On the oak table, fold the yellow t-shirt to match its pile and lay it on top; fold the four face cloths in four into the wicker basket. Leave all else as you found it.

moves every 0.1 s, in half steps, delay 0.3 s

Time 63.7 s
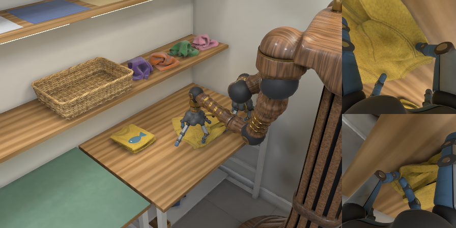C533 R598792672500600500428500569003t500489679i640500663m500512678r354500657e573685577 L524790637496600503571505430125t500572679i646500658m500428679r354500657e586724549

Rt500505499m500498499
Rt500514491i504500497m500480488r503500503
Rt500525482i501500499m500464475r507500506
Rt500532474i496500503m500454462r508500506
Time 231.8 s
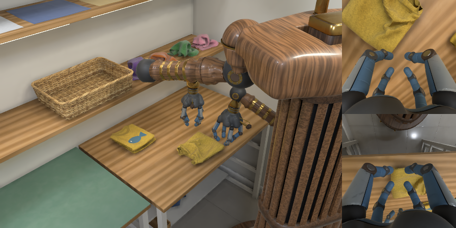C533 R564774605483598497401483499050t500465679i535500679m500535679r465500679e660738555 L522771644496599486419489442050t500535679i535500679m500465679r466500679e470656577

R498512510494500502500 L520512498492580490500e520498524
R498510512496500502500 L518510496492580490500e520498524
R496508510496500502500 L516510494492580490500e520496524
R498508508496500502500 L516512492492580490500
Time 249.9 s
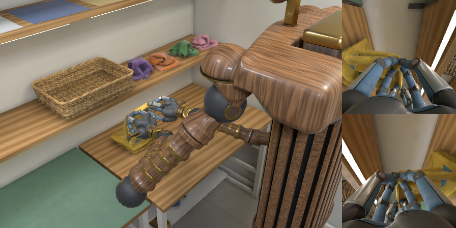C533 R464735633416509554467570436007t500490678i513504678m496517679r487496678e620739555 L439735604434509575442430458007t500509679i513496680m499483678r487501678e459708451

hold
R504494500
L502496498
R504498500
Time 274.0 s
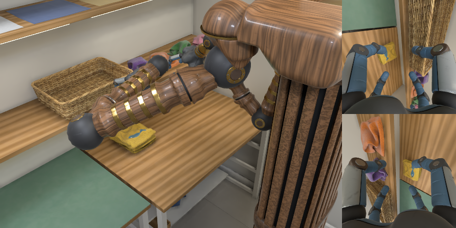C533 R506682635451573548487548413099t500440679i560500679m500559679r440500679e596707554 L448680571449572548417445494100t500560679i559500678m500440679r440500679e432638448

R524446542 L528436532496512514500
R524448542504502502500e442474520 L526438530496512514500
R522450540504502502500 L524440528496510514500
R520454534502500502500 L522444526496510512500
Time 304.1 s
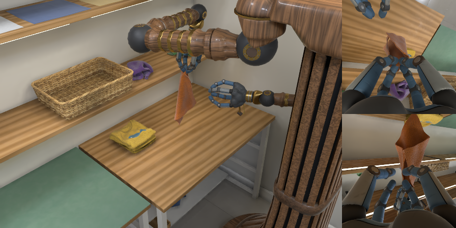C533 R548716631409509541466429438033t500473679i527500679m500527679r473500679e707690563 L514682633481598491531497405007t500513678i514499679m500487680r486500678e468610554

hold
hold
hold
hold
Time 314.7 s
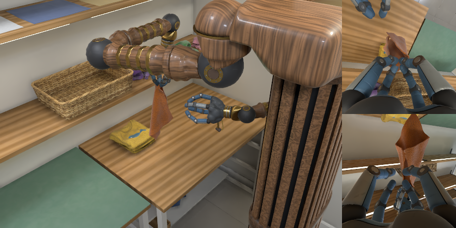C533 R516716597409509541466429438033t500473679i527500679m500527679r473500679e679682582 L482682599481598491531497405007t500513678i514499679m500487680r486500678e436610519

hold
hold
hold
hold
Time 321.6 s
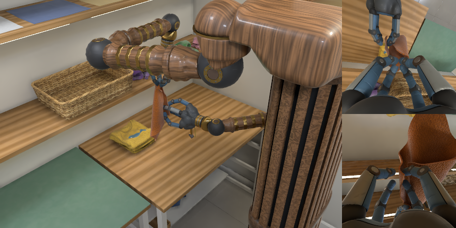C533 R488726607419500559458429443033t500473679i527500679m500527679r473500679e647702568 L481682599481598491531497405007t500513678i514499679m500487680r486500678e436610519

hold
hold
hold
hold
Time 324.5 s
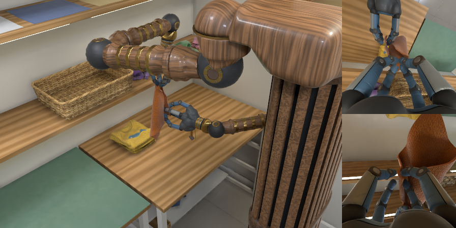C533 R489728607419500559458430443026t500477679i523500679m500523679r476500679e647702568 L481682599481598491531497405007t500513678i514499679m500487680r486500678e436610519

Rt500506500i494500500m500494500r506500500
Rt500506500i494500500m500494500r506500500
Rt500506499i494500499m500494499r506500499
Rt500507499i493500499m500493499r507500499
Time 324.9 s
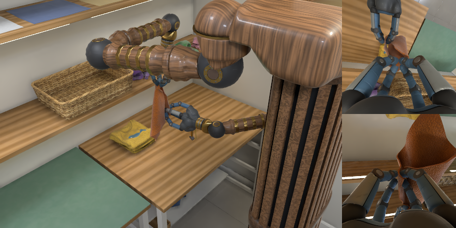C533 R489728606419500559458430443015t500483679i517500679m500518679r482500679e647702568 L481682599481598491531497405007t500513678i514499679m500487680r486500678e436610519

Rt500507499i492499499m499493499r508501499
Rt500507499i497498498m499492499
Rt500503498m499490499r511501499
Rt500511494i484497492m498485492r515501492
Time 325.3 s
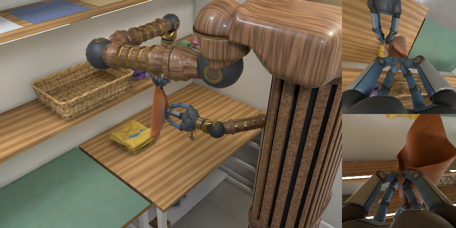C533 R489728606419500559458430443007t500488680i514502681m501514681r485499681e647702568 L481682599481598491531497405007t500513678i514499679m500487680r486500678e436610519

Rt500522486i466497479m498468477r532502477
Rt500533477i453498464m497455461r545503461
Rt500535474i450497459m497452457r548503457
Rm497452458r548503458
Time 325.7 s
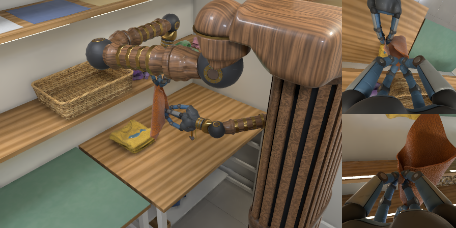C533 R489728606419500559458430443004t500490680i514502681m503513682r487497683e647702568 L481682599481598491531497405007t500513678i514499679m500487680r486500678e436610519

Rt500533475
R500500498500498500500
R502500498504492500500e506494518 L500502492500506500500
R506498498508486502500 L498506488500512500500
R508498500508482502500 L498508486500514500500
R506498498510478500500 L498508486500514500500
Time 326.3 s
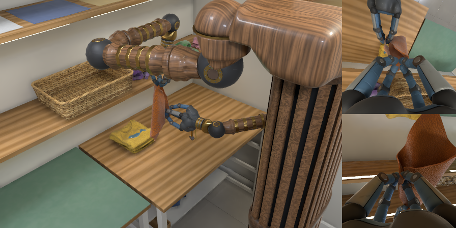C533 R489728606419500559458430442001t500492679i512503680m503512681r488498681e647702568 L481682599481598491531497405007t500513678i514499679m500487680r486500678e436610519

R508498500512476500500 L496508484500516500500
R508498500512476498500 L494510482500518500500
R508498498514476498500e512472568 L494512480498520500500
R508496498514476498500e508466578 L496512480498522500500
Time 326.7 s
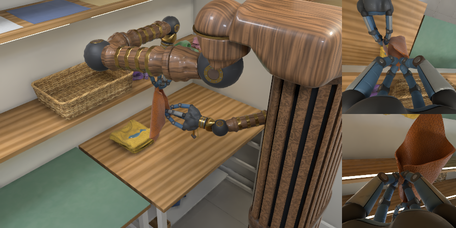C533 R490728606412496547467434433001t500492679i512503680m503512681r488498681e651699575 L481684596480598493521497402007t500513678i514499679m500487680r486501678e434611517

R508496498514476496500e504462580 L494512480500522500500
R510496498516476496500 L494512478500524500500
R510494498516476494500 L494514476498526498500
R508494498516478492500e504462560 L494514476498526500500
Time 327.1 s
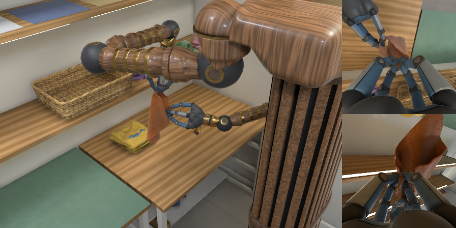C533 R491728605405494530479441422001t500492679i512503680m503512681r488498681e655693589 L479686593479598495506496400007t500513678i514499679m500487680r486501678e432611513

R510494496516480490500e508470542 L494516476498526500500
R512494494516480488500e512472532 L494516476498528500500
R512492496518484486500e516474524 L494516474500528500500
R512492496518486484500e516476522 L496516474500530500500
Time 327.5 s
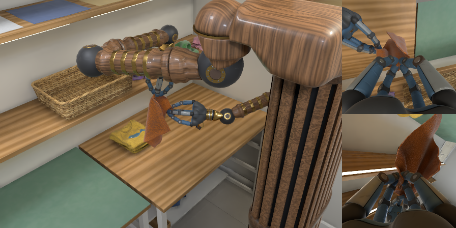C533 R493727605401496513491452413001t500492679i511503680m503513681r488498681e656684604 L478690589479598498487495401007t500513678i514499679m500487680r486501677e430612508

R514492494518488482500 L494518474498530498500
R516492494518492480500 L494518476498530498500e492494478
R514490492520494478500 L496520474498530500500
R514490490522496478500 L498518474498530500500
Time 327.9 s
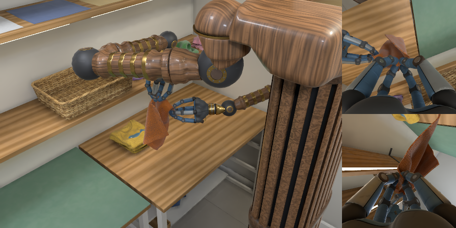C533 R495726604400506500497464407001t500492679i511503680m503513681r488498681e661679609 L477694584479598502465494406007t500513678i514499679m500487680r486501677e427612502

R516490490522500476500 L498520474498530500500
R516488490522502474500 L496520474498532500500
R516488490524502472500 L498520474498532500500
R516490490524504472500 L498520478498530500500
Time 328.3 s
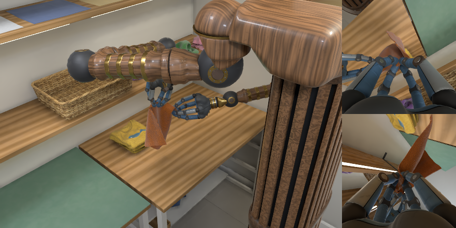C533 R499725603403523498497479402001t500492679i511503680m502513681r489498681e668681599 L476699579480598505444493417007t500513678i514499679m500487680r486501677e425611496

R514490492522506472500 L500522480496528500500
R514492492522506474500 L502520480498528500500e496494486
R516492490520504474500 L502520480498530500500e496492486
R516490488518504474500 L502518480498528500500r539499468e496494486
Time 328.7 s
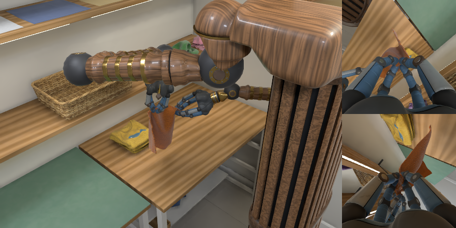C533 R503724601409541506492497400001t500492679i511504680m502513682r489497681e669691576 L475703574482598508426492433007t500513678i514499679m499487680r486501677e423611491

R514492490518506476500r547503459 L504518480498528500500e496496486
R512492488518506478500 L504518480498526500500e498496490
R512494488516506478500 L502518482498526500500
R512494490514506478500 L502518482498524500500
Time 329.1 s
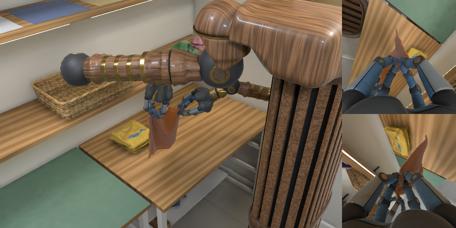C533 R506723601419557517489515402001t500492679i511504681m502513682r489497681e665695568 L475708571483598510414490451007t500513678i514498679m499487680r486501677e422610488

R510494490514506480500 L504516484498522500500
R510494488514506480500 L504516486498522502500
R510494490512506482500 L504516486498522502500
R510496490512506482500 L504514486498520500500
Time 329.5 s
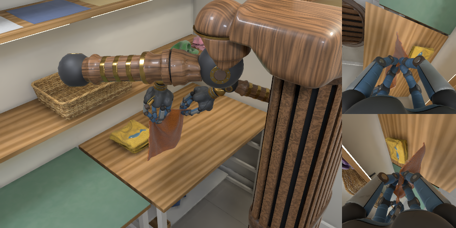C533 R510721600431566529488529405001t500492679i511504681m502513682r489497681e659698565 L476713567485598511406490469007t500513678i513498679m499487680r486501677e421609485

R508496492512506484500 L504512486498518500500
R508496490510506486500 L504510488498516500500
R508498492508506486500 L504510490498516500500
R508498494508506488500 L504508490500514500500
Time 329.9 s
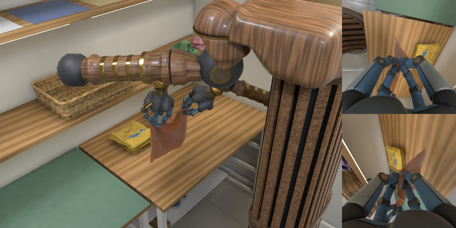C533 R512721599442572538488539409001t500492679i511504681m502513682r489497681e653701564 L476716564487598512402488485007t500513678i513498679m499487680r486501677e421608484

R504498496506504492500 L502504494
L502500498500502500500
hold
L502498500
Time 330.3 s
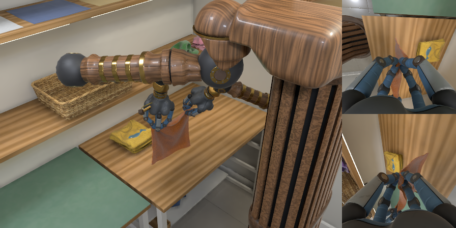C533 R514720598451574546488547412001t500492679i511504681m502513682r489497681e647703563 L477719562488598512401488497007t500513678i513498679m499487680r486501677e421608483

hold
hold
hold
hold
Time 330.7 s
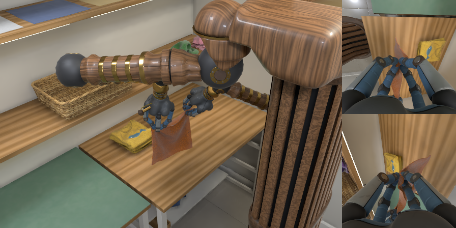C533 R514720598452574547488548413001t500493679i511504681m502513682r489497681e646704563 L476719562488599512401488498007t500513678i513498679m499487680r486501677e421608483

Rr547503459
hold
hold
hold
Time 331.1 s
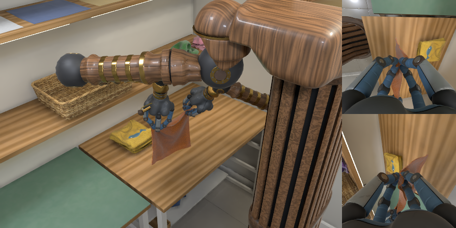C533 R514720598452574547488548413001t500493679i511504681m502513682r489497681e646704563 L476719562488599512401488498007t500513678i513498679m499487680r486501677e421608483

hold
hold
hold
hold
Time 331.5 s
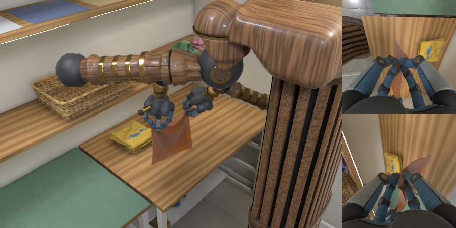C533 R514720598452574547488548413001t500493679i511504681m502513682r489497681e646704563 L476719562488599512401488497007t500513678i513498679m499487680r486501677e421608483

hold
hold
hold
hold
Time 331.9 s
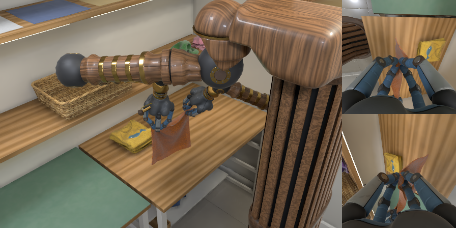C533 R514720598452574547488548413001t500493679i511504681m502513682r489497681e646704563 L476719562488599512401488497007t500513678i513498679m499487680r486501677e421608483

hold
R508506496498500498500 L508506490
R514516492 L514514482498500500500
R518520490498500498500 L518518478498500498500
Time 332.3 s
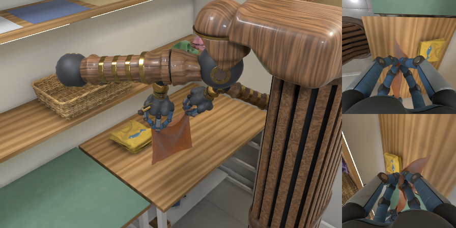C533 R514720598452574547488548413001t500492679i511504681m502513682r489497681e646704563 L476719562488599512401488497007t500513678i513498679m499487680r486501677e421608483

R520522490496500496500 L520518476498502498500
R520524488496500496500 L520520476496502498500e502512502
R520526488496500496500 L520522476496500496500e502510502
R520528490496500496500 L520526474
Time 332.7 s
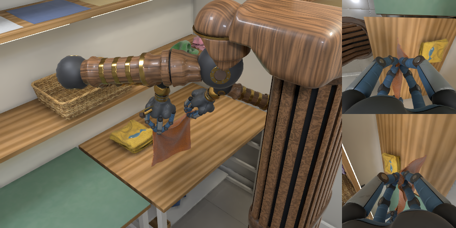C533 R516723596453575546489547412001t500492679i511504681m502513682r489497681e648703563 L479722559489599511401489497007t500513678i513498679m499487680r486501677e421610482

R520530492496500496500 L520526474498500498500
R518532492496500494500 L518528476496500496500
R516534496494500494500 L514530478
R512534500494500494500e502498506 L510532482496500498500
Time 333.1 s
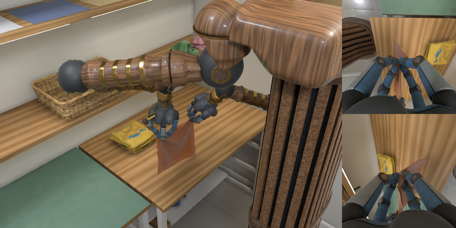C533 R520729594455578544490544411001t500493679i511504681m502513682r489497681e652701564 L483727554491599510400491498007t500513678i513498679m499487680r486501677e421613481

R508534504496500494500i452496459 L504534486496502498500
R500534510496500494500 L496534494
R494536518494500492500 L490536500498500498500
R490536522494500492500 L484538506496500498500
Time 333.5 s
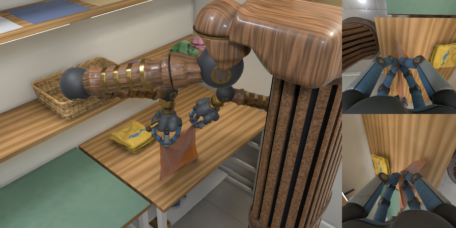C533 R523737592458581540492541409001t500493679i511504681m502513682r488497681e655700565 L486734549493600507400494498007t500513678i513498679m499487680r486501677e422619481

R486536526494502492500 L476538514496500498500
R480534532494502492500 L472538520
R476534534494500494500 L466538526498500500500
R472532536496500494500 L462538530498500500500
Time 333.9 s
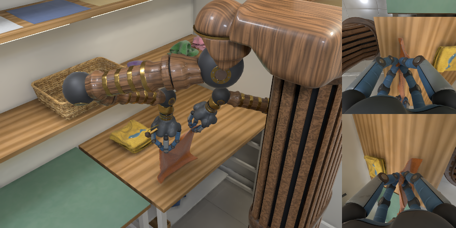C533 R521745594462585536495537407001t500493679i511505680m501514682r488498681e651702564 L485742550495600505400496499007t500513678i513498679m499487680r486501677e423623481

R470532538496502494500 L460536532
R468530538496502494500 L460534532498500498500
R468528538496500494500 L458534534
R470528538498500494500 L460530534e510512524
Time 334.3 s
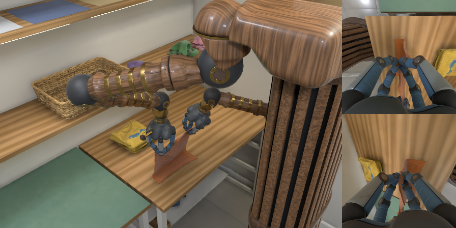C533 R515753600466588532496533406001t500493679i511505680m502514682r488498681e641705561 L479751556497600504400497499007t500513678i513498679m499487680r486501677e425627485

R472526536498502496500 L462528534500500500500e510510526
R472524534498502496500 L462526532498500500500
R474524534498500496500 L464524530
R476522534498500496500 L468522526
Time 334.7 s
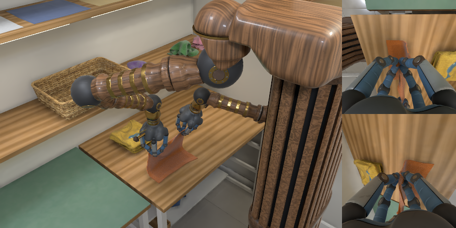C533 R507760608470591529498529404001t500493679i511505681m502514682r489498681e628708558 L471759564498600502400499499007t500513678i513498679m499487680r486501677e427630489

R476520530 L470520524500500500500
R478518528498502498500 L470518524
R480518528 L472516522
R482516526500500498500 L474516520500500500500
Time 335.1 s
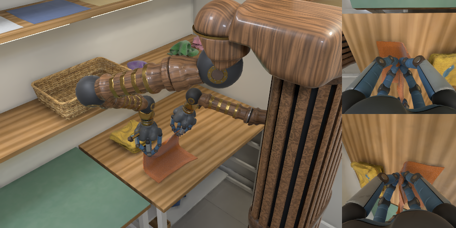C533 R500765614473593526499527404001t500493679i511505681m502514682r489498681e616709555 L463765571499600501400499499007t500513678i513498679m499487680r486501677e429633494

R484516524500500496500 L476514520e510508520
R486514522 L476512516
R488512522 L478510514498500500500
R490510520500502500500 L482510514
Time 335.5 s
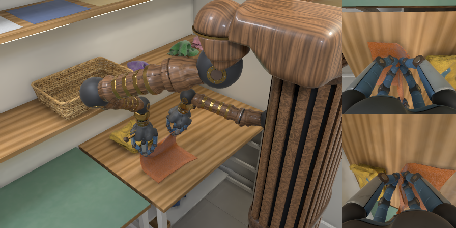C533 R495770620474593525499525403001t500493679i511505681m502514682r489498681e606709553 L458769577500600501400500499007t500513678i513498679m499487680r486501677e432636497

R492508516 L484508510
R498504512500500498500 L488504504
R502500506 L494498500
hold
